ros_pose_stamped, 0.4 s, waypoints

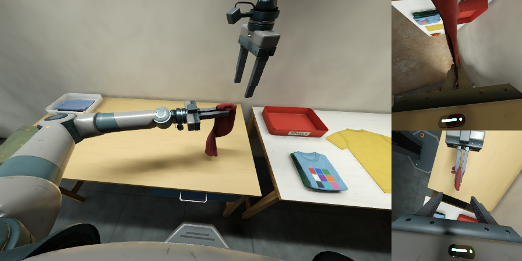R 578 -123 1230, 0 -1 -100, 97 25 0, 89. L 567 -79 1118, 25 -97 0, 97 24 6, 8. Base. Head 5 48. Camera 135 7 1473, 66 6 -75, 9 -100 0
right_pose: {position: {x: 0.5776, y: -0.1232, z: 1.2304}, orientation: {x: 0.613, y: 0.790, z: -0.002, w: 0.002}}
right_gripper: {position: 0.0893}
left_pose: {position: {x: 0.5666, y: -0.0787, z: 1.1182}, orientation: {x: 0.451, y: 0.546, z: -0.417, w: 0.570}}
left_gripper: {position: 0.0078}
base: {forward: 0.0000, left: 0.0000, turn_left: 0.000}
head: {pan: 0.089, tilt: 0.838}

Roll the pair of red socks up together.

right_pose: {position: {x: 0.5778, y: -0.1229, z: 1.2302}, orientation: {x: 0.613, y: 0.790, z: -0.002, w: 0.002}}
left_pose: {position: {x: 0.5671, y: -0.0790, z: 1.1179}, orientation: {x: 0.564, y: 0.425, z: -0.274, w: 0.653}}
left_gripper: {position: 0.0065}
base: {forward: 0.0000, left: 0.0001, turn_left: 0.000}
